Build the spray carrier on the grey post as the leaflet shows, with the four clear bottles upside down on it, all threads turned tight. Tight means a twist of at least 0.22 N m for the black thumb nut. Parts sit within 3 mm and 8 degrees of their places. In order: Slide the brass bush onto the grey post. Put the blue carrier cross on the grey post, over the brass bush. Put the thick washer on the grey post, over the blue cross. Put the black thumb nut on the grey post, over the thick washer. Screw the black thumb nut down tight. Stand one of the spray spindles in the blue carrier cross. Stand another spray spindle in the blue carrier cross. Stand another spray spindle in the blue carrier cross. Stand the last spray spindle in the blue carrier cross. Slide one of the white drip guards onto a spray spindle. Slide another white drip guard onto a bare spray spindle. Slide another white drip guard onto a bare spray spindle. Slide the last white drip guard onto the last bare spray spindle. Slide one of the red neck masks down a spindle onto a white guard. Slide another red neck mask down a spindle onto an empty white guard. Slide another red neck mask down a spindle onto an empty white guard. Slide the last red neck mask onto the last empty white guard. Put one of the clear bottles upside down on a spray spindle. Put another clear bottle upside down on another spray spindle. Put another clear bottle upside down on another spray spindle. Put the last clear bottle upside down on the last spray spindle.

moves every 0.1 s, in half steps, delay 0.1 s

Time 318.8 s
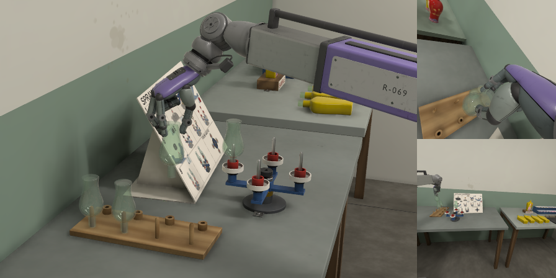C520 R482617594500600498404500471028t515523622i524564623m506567623r492528564l483531556e526570590

R579452582497522498500
R582460585494522498500
R584464589496522499500
R584470589496522499500
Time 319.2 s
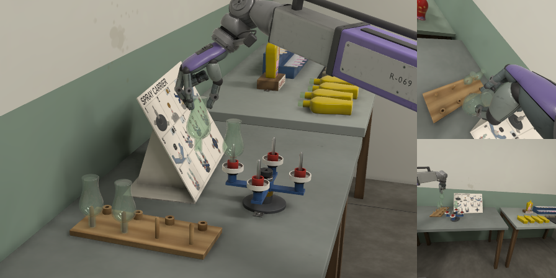C520 R497609610500600494401500486028t515523622i524564623m506567623r492528564l483531556e540563602

R584474589496524499500
R585478590496524499500
R587480588497524498500
R584480589497522498500
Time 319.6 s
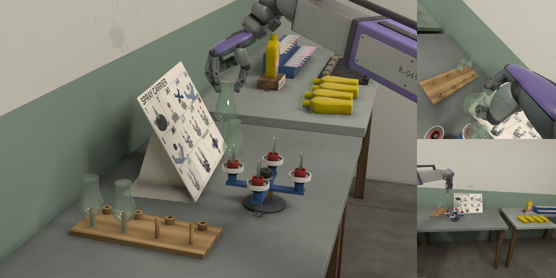C520 R513604627500600491400500501028t515523622i524564623m506567623r492528564l483531556e554559614

R585482590496522499500
R585486590496524499500
R587496588497524500500
R585506587497524500500
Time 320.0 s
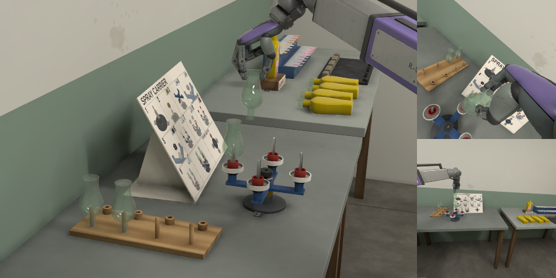C520 R527602643498599488401500515028t515523622i524564623m506567623r492528564l483531556e564558624

R577522581497520500500
R565540567497518500500
R545552548498512499500
R529554528500508500500
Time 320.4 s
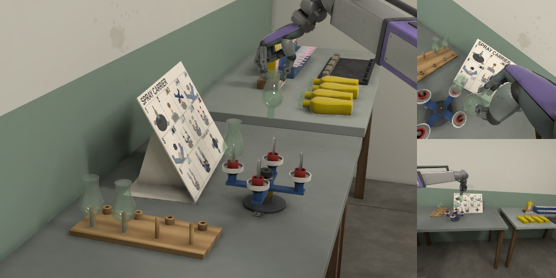C520 R540608658496599486404500528028t515523622i524564623m506567623r492528564l483531556e577561636

R513542512
R506522502
hold
hold
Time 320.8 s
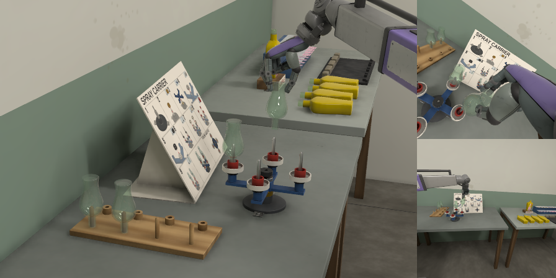C520 R543615661496599486405500530028t515523622i524564623m506567623r492528564l483531556e580569639

hold
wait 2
R498498496
hold
hold
